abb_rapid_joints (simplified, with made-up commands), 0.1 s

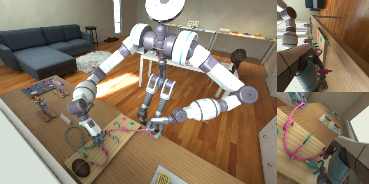R joints 67 28 -52 82 76 -69 -57, 757 -41 70, 13 -1 -99, 1 100 0, 15, tips 24 33 134, 26 83 135, 8 54 93. L joints 10 66 -33 128 16 -14 -36, 507 222 56, 82 0 -57, 0 100 -1, 3, tips 23 -40 134, 27 -72 136, 9 -55 82. Torso joints 500. Base. Camera 1014 422 813, -68 -43 -59, -57 82 5
T_ROB_R: MoveAbsJ [67.3,27.8,-51.8,81.6,76.4,-68.6,-56.8], v10, fine, tool0;
T_ROB_R: g_MoveTo 14.7;
T_ROB_R: Set_thumb [24.2,33.5,133.6];
T_ROB_R: Set_index [25.9,82.9,135.1];
T_ROB_R: Set_middle [8.3,54.3,93.0];
T_ROB_L: MoveAbsJ [10.4,66.4,-32.7,128.3,15.6,-14.0,-36.5], v10, fine, tool0;
T_ROB_L: g_MoveTo 3.1;
T_ROB_L: Set_thumb [23.0,-39.6,133.6];
T_ROB_L: Set_index [27.2,-71.6,135.8];
T_ROB_L: Set_middle [8.8,-54.7,81.7];
Set_torso [499.8];
Set_base [0.0,0.0,0.0];

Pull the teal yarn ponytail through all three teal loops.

T_ROB_R: MoveAbsJ [63.1,30.6,-51.8,88.4,71.4,-62.4,-56.4], v300, fine, tool0;
T_ROB_R: g_MoveTo 15.0;
T_ROB_R: Set_thumb [24.3,33.6,133.6];
T_ROB_R: Set_index [25.9,82.8,135.1];
T_ROB_R: Set_middle [8.0,54.8,92.4];
T_ROB_L: MoveAbsJ [10.5,66.4,-32.7,128.3,15.6,-14.0,-36.4], v10, fine, tool0;
T_ROB_L: g_MoveTo 0.0;
T_ROB_L: Set_thumb [23.4,-43.6,132.4];
T_ROB_L: Set_index [27.0,-68.2,134.3];
T_ROB_L: Set_middle [8.7,-54.6,81.8];
Set_base [-0.1,-0.1,0.0];
